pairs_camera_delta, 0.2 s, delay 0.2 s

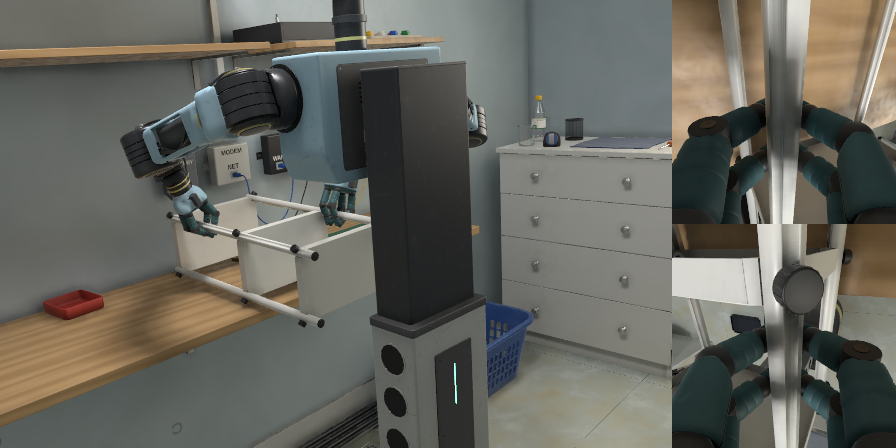R -5 -9 1662, -20 98 -3, 70 16 69, 0, tips 18 -3 130, 19 6 131, -19 4 130, -19 -4 129. L -335 19 1654, 39 78 49, 62 -61 49, 0, tips 18 3 130, 19 -5 131, -19 -4 130, -19 4 130. Base. Camera 1346, -8 -97 -23

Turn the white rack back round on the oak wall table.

R: position x=+6 y=-17 z=+6 rotation rx=+4.6 ry=-8.9 rz=-7.1 thumb thumb_x=+0 thumb_y=+31 thumb_z=-24 index index_x=+0 index_y=-42 index_z=-39 middle middle_x=+0 middle_y=-40 middle_z=-38 ring ring_x=+0 ring_y=+37 ring_z=-34 | L: position x=+13 y=-5 z=-55 rotation rx=-0.5 ry=-9.8 rz=-2.9 thumb thumb_x=+0 thumb_y=-29 thumb_z=-22 index index_x=+0 index_y=+42 index_z=-39 middle middle_x=+0 middle_y=+41 middle_z=-38 ring ring_x=+0 ring_y=-39 ring_z=-36 | base forward=+0 left=+0 turn_left=+0.0
